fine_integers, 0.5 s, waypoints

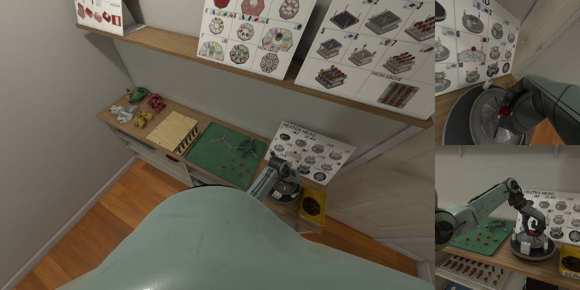R 374 -436 971, 0 0 -100, -14 -99 0, 18, tips 19 37 148, 31 74 150, 9 73 150, -13 51 67. Base. Camera 101 -6 1807, 56 -5 -83, -10 -100 0
37355,-43649,97122,31316,-2229,47,1794,1922,3665,14838,3108,7420,14980,851,7317,14970,-1344,5138,6743,0,0,0

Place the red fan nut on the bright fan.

37335,-43636,97004,28784,-12589,-46,276,2064,4928,14473,2987,6893,14833,817,6695,14675,-1339,5056,6793,16,7,5
